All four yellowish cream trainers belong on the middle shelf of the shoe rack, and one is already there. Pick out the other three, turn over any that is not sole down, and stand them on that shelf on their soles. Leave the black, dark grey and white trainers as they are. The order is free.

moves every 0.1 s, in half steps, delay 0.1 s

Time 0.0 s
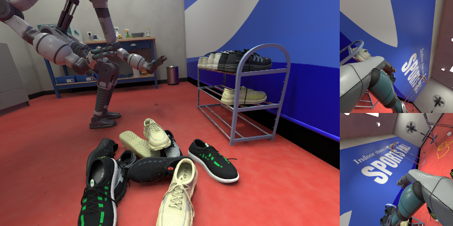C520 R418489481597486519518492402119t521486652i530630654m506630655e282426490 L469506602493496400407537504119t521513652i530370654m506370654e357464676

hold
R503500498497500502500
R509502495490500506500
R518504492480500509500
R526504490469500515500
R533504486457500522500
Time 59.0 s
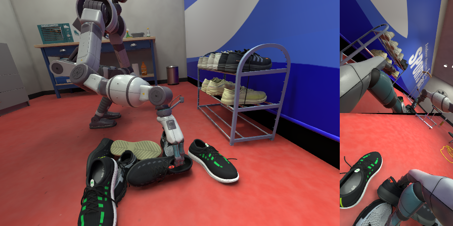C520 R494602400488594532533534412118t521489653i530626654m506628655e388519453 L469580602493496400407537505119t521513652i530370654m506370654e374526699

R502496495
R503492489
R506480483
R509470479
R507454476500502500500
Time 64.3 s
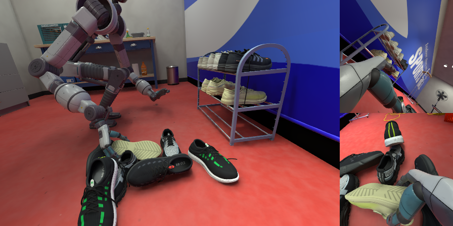C520 R424616432563574524483543411087t522505653i530614655m506612654e308506489 L469580602493496400407537505119t521513652i530370654m506370654e374526699

Rt500505500i500497500m499495500
Rt500499500i500496500m500495500
Rt500499500i500501500m500495500
Rm500495500
Rm500495500
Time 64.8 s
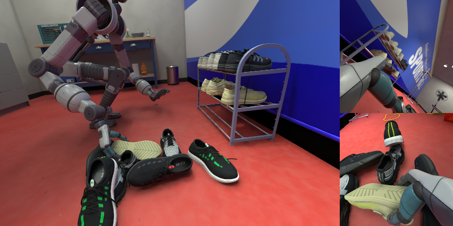C520 R424616432563574524483543411079t522508653i530611655m506603655e308506489 L469580602493496400407537505119t521513652i530370654m506370654e374526699

Rt500501500m499500500
R502500499t500512500i500494500m500497499
Rt501524499i500486500m500494499
Rt502531497i499481500m500490498
hold
R500496500t502531496i499482499m501488498
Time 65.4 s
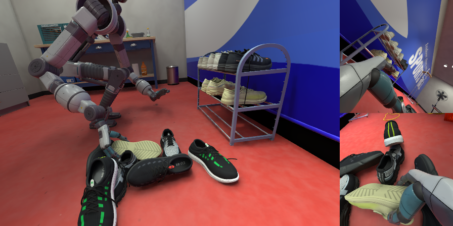C520 R424616432563574524483543412073t521511653i530609655m506601654e308506488 L469580602493496400407537505119t521513652i530370654m506370654e374526699

R500486500i500482499
R500468500
R500450500m500489498
R500430500
R500412500e468456488
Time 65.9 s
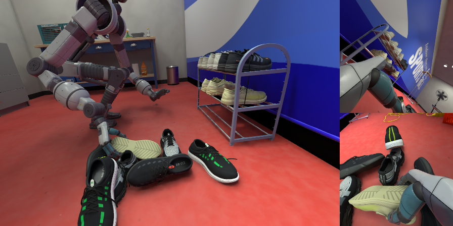C520 R424609432563574524482543412072t521512653i530608655m506599654e304502488 L469580602493496400407537505119t521513652i530370654m506370654e374526699

R501404502502500499500e467450482
R507408508505500497500e470448475
R513416516511500496500e475448468
R520426523519500494500e484450459
R527438533526502493500e493454451
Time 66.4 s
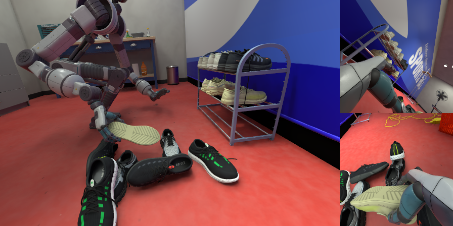C520 R426586434563573527482548414072t520512653i530608655m505599654e298489482 L469580602493496400407537505119t521513652i530370654m506370654e374526699

R536452540532504491500
R542460543536504491500
R544468542539504492500
R546474541539504492500
R549478539538504490500
